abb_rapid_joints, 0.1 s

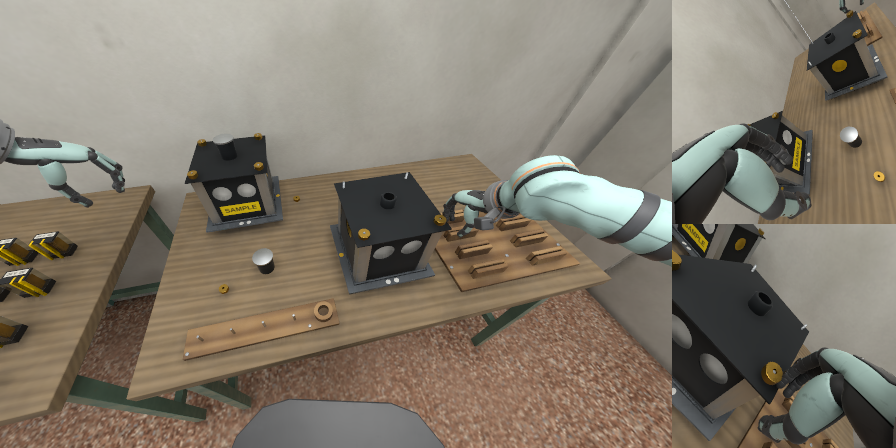R joints 56 76 -47 119 83 -74 63, 495 -247 999, 0 0 -100, 96 28 0, 33, tips 13 17 104, 17 63 105, 3 61 105. L joints 64 112 -56 104 144 -64 -11, 439 424 1122, 0 0 -100, -82 57 0, 36, tips 13 -15 105, 18 -63 106, 3 -64 105. Torso joints 269. Base. Head 2 42. Camera 129 4 1395, 67 2 -74, 3 -100 0
T_ROB_R: MoveAbsJ [55.5,76.4,-47.4,118.8,82.5,-73.6,63.3], vmax, fine, tool0;
T_ROB_R: g_MoveTo 33.0;
T_ROB_R: Set_thumb [12.6,16.6,104.3];
T_ROB_R: Set_index [17.3,63.0,105.1];
T_ROB_R: Set_middle [3.3,61.3,105.1];
T_ROB_L: MoveAbsJ [64.0,111.5,-55.6,103.7,143.6,-64.5,-10.6], vmax, fine, tool0;
T_ROB_L: g_MoveTo 35.6;
T_ROB_L: Set_thumb [13.1,-15.2,104.7];
T_ROB_L: Set_index [17.8,-63.3,105.7];
T_ROB_L: Set_middle [3.1,-63.5,105.0];
Set_torso [268.7];
Set_base [0.0,0.0,0.0];
Set_head [1.9,41.8];

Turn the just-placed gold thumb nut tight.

T_ROB_R: MoveAbsJ [54.0,78.0,-46.4,120.1,85.1,-69.8,55.0], vmax, fine, tool0;
T_ROB_R: g_MoveTo 30.9;
T_ROB_R: Set_thumb [12.8,16.0,104.3];
T_ROB_R: Set_index [17.8,58.9,104.7];
T_ROB_R: Set_middle [3.3,60.9,104.8];
T_ROB_L: MoveAbsJ [64.0,111.5,-55.7,103.6,143.7,-64.5,-10.8], vmax, fine, tool0;
T_ROB_L: g_MoveTo 36.1;
T_ROB_L: Set_thumb [13.2,-15.2,104.7];
T_ROB_L: Set_index [17.8,-63.4,105.7];
T_ROB_L: Set_middle [3.0,-63.9,105.0];
Set_base [-0.1,-0.1,0.0];
Set_head [2.0,41.8];
